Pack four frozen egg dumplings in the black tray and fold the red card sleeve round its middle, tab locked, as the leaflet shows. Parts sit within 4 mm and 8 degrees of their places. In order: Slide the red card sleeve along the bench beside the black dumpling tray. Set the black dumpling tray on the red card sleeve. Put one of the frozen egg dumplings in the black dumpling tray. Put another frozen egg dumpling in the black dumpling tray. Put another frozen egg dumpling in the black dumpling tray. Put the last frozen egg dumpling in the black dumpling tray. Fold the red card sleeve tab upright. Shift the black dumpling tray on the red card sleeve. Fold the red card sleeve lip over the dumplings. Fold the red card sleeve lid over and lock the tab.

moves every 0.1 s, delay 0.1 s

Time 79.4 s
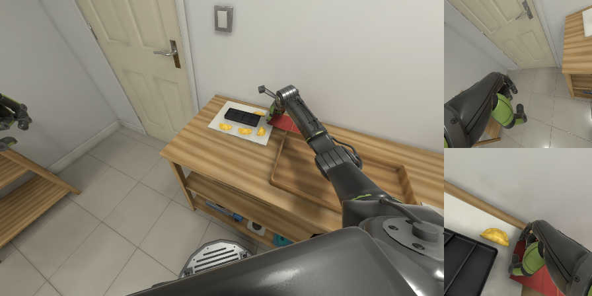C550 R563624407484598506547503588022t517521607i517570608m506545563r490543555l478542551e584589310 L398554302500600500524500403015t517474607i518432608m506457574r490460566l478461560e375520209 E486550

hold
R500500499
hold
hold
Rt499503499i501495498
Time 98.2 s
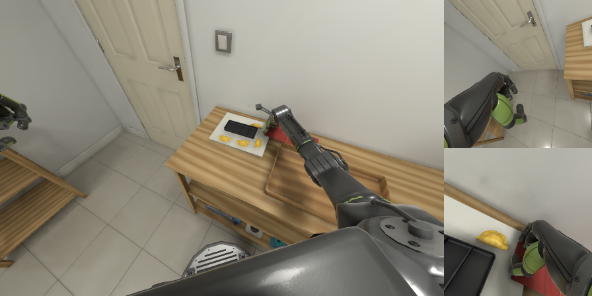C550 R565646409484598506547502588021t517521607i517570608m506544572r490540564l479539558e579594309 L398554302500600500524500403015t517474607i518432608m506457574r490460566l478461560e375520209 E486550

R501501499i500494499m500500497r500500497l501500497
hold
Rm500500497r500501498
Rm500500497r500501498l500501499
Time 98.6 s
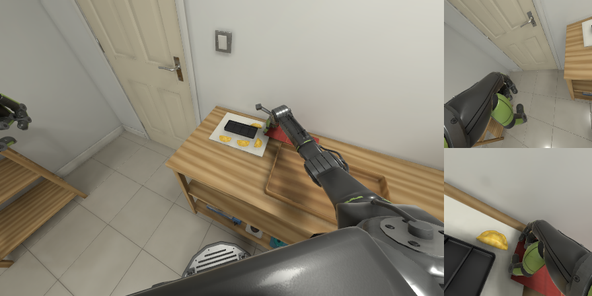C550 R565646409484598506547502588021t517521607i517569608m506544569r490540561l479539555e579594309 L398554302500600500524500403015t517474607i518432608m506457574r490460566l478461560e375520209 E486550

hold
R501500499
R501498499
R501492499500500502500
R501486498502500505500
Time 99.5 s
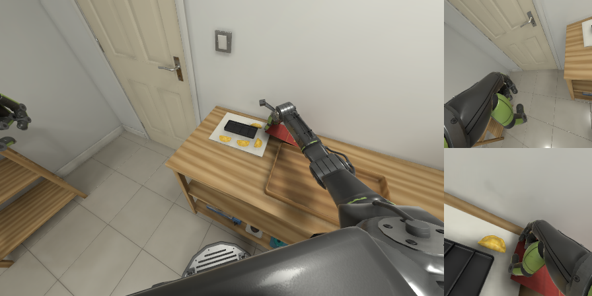C550 R564638409474596511546502589020t517521607i517569608m506544567r490541560l479540554e584594306 L398554302500600500524500403015t517474607i518432608m506457574r490460566l478461560e375520208 E486550

R488475503505499509500
R480474507505499510500
R472473510505499511500
R468473512505499511500
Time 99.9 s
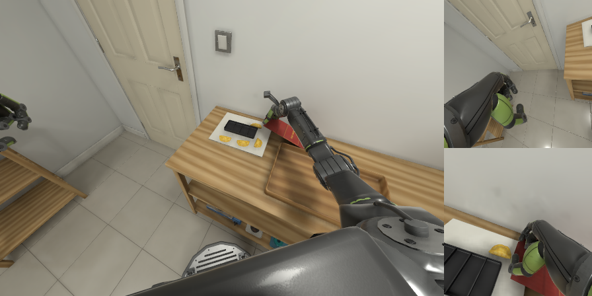C550 R557627411460590517545503589020t517521607i517569608m506544567r490541560l479540554e583594307 L398554302500600500524500403015t517474607i518432608m506457574r490460566l478461560e375520209 E486550

R467475512505498509500
R470479511505498508500
R472481509504499508500
R475483508503499507500
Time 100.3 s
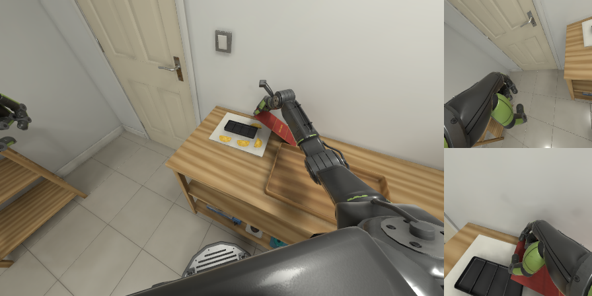C550 R543618417448583522542502591020t517521607i517569608m506544567r490541560l479540554e576592311 L398554302500600500524500403015t517474607i518432608m506457574r490460566l478461560e375520208 E486550

R476485508503499506500
R476487508503499506500
R478489507503499505500
R480490507503499504500
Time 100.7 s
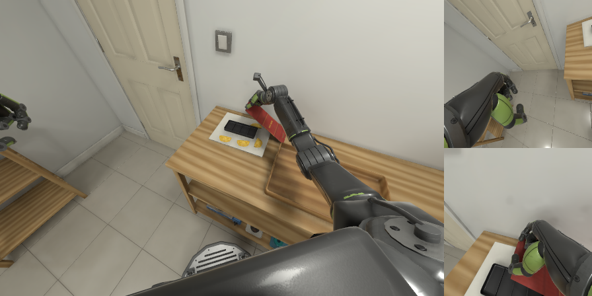C550 R532612421440577524541503591020t517521607i517569608m506544567r490541560l479540554e570591314 L398554302500600500524500403015t517474607i518432608m506457574r490460566l478461560e375520208 E486550

R485494504
R491496502
R497497501500500501500
R500498500
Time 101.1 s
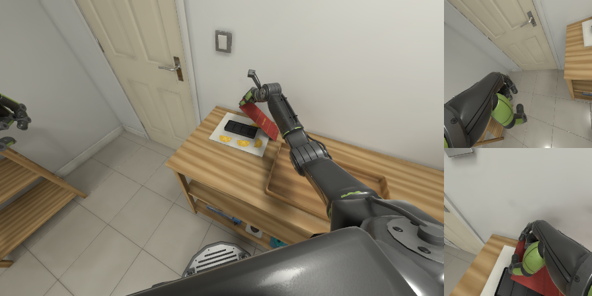C550 R526609423438575525540502592020t517521607i517569608m506544567r490541560l479540554e566589316 L398554302500600500524500403015t517474607i518432608m506457574r490460566l478461560e375520208 E486550

hold
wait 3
R502500498
hold
hold
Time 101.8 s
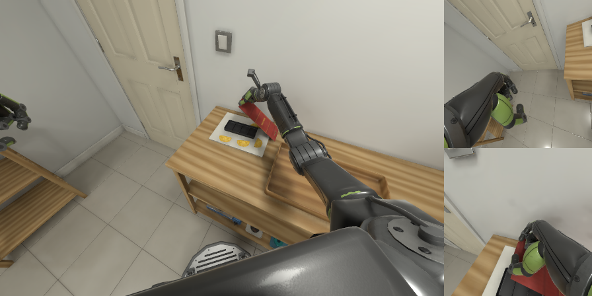C550 R526610423438574525540502592020t517521607i517569608m506544567r490541560l479540554e567590315 L398554302500600500524500403015t517474607i518432608m506457574r490460566l478461560e375520208 E486550

hold
R500498497
R498498493
R494499485t498503499r500501499l500500499
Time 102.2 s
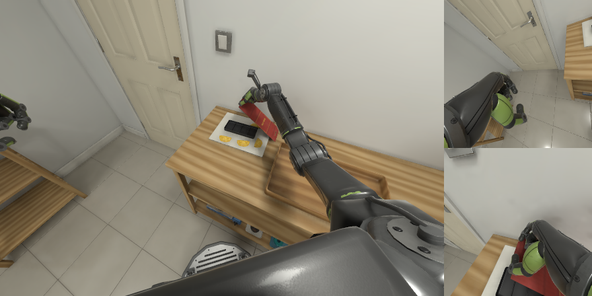C550 R526609421438574525540502592020t517521607i517569608m506544567r490541560l479540554e567591315 L398554302500600500524500403015t517474607i518432608m506457574r490460566l478461560e375520208 E486550

R490499478e509513490
R487500473
R486500470
R485499468
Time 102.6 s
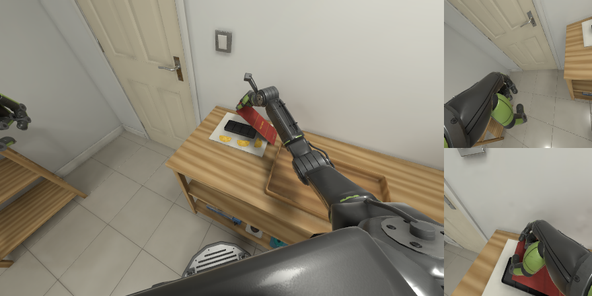C550 R521609411438574526540502591020t515521607i517569608m506544567r490542559l478540554e571597309 L398554302500600500524500403015t517474607i518432608m506457574r490460566l478461560e375520208 E486550

R485499469500499500500
R486499471
R488499474
R492499482
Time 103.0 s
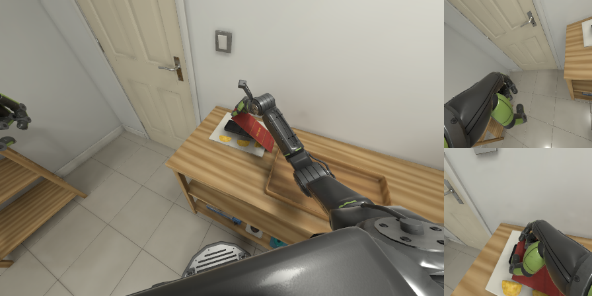C550 R515609399438574526540502592020t515521607i517569608m506544567r490542559l478540554e572603304 L398554302500600500524500403015t517474607i518432608m506457574r490460566l478461560e375520209 E486550

R496500490
hold
hold
hold
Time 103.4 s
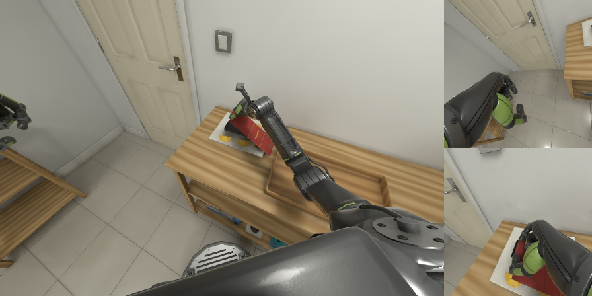C550 R513610396438574525540502592020t515521607i517569608m506544567r490542559l478540554e572605302 L398554302500600500524500403015t517474607i518432608m506457574r490460566l478461560e375520209 E486550

hold
R500499497
R499499494
R495499487t501503498
R491499480
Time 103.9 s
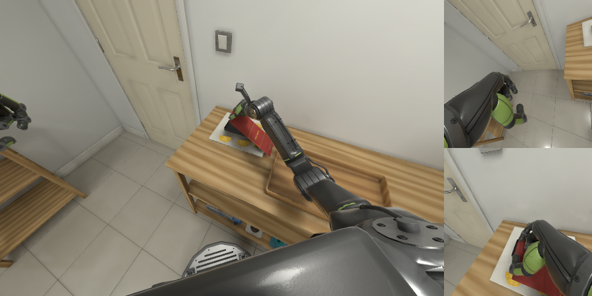C550 R513610395438574525540502592020t515521607i517569608m506544567r490542559l478540554e572606301 L398554302500600500524500403015t517474607i518432608m506457574r490460566l478461560e375520209 E486550

R487499472
R485499467
R483499462
R481499459e497511486
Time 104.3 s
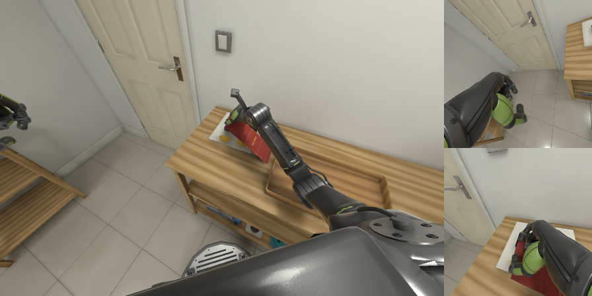C550 R507609383438574526540502592020t517522607i517569608m506544567r490542559l478540554e571611296 L398554302500600500524500403015t517474607i518432608m506457574r490460566l478461560e375520209 E486550

R478500454e495512485
R476500452e490513484
R477501461499501500500e486511488
R480503476499501499500
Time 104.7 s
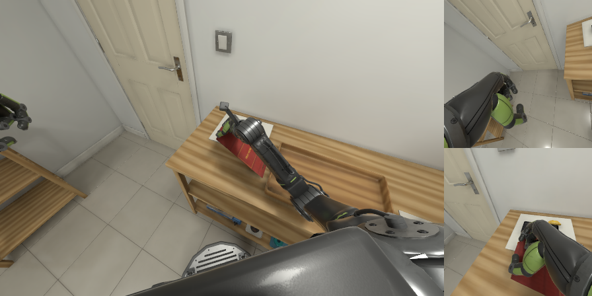C550 R498610365438574526540502592020t517522607i517569608m506544567r490542559l478540554e569615290 L398554302500600500524500403015t517474607i518432608m506457574r490460566l478461560e375520209 E486550

R476509489498501496500
R471513498496502494500
R469515504496502493500e474491519
R470517506496502492500e482483526
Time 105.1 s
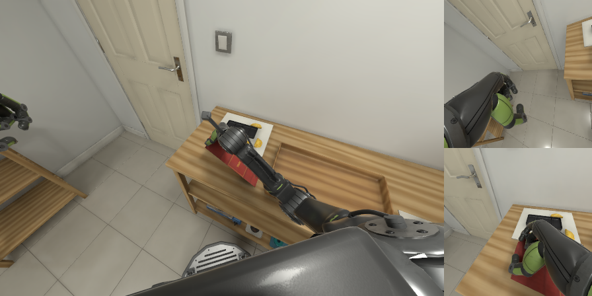C550 R485614360444579524543503590020t517522607i517569608m506544567r490542559l478540554e557615293 L398554302500600500524500403015t517474607i518432608m506457574r490460566l478461560e375520209 E486550

R473519509496502491500e480481525
R473520510495502491500e472485517
R473522511495502491500e465488512
R473522511495502491500e463487508
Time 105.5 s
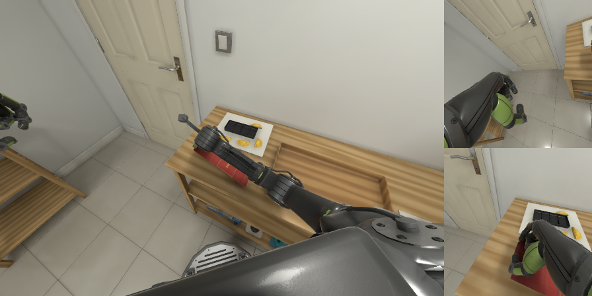C550 R473624363456588520546503589020t517522607i517569608m506544567r490542559l478540554e546609301 L398554302500600500524500403015t517474607i518432608m506457574r490460566l478461560e375519209 E486550

R476523510495501490500e464486507
R479524508495501490500e469482509
R485523506495501491500e476481510
R490520505495500492500e480481510
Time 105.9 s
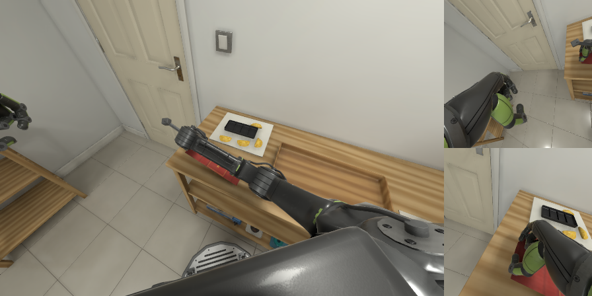C550 R464635367470594514548502588020t517522607i517569608m506544567r490542559l478540554e533601305 L398554302500600500524500403015t517474607i518432608m506457574r490460566l478461560e376519209 E486550

R494520503496500493500e483483508
R495519502496500493500e483483506
R496516501496500494500e483484504
R498514500497500495500e485486503
